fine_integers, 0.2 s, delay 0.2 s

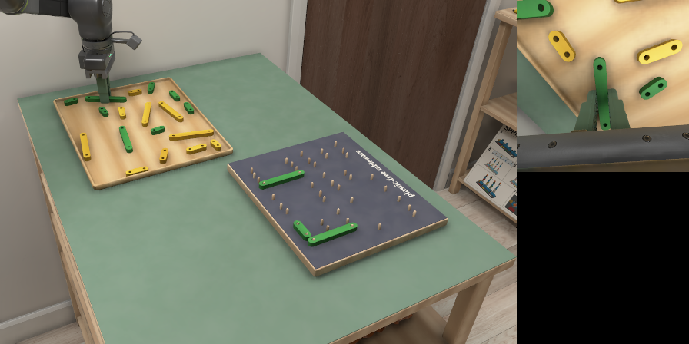R 745 79 19, -1 0 -100, -91 -42 0, 13. Base. Camera -186 -702 654, 75 30 -59, 39 -92 3
74521,7888,1875,26473,-16879,-84,1283,0,0,0

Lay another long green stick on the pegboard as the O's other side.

74456,7459,4886,26478,-16884,-79,0,0,0,0
